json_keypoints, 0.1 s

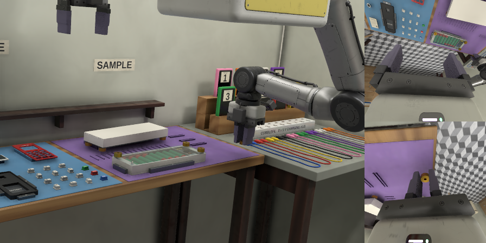R 247 -395 49, 0 0 -100, -100 -5 0, 18. L 420 51 333, 0 0 -100, 0 -100 0, 94. Base. Camera -563 778 405, 65 -73 -22, -73 -68 9
{"right": {"points": [246.9, -395.6, 169.0, 266.3, -394.5, 49.0, 227.9, -396.3, 48.9]}, "left": {"points": [420.1, 50.9, 452.7, 420.1, -6.1, 332.7, 420.1, 107.9, 332.7]}, "base": [0.0, 0.0, 0.000]}

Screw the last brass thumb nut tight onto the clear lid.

{"right": {"points": [255.4, -333.1, 177.0, 265.1, -330.1, 57.0, 245.9, -335.7, 56.9]}, "left": {"points": [420.2, 51.3, 452.8, 420.2, -5.7, 332.8, 420.2, 108.3, 332.8]}, "base": [0.1, 0.2, 0.000]}
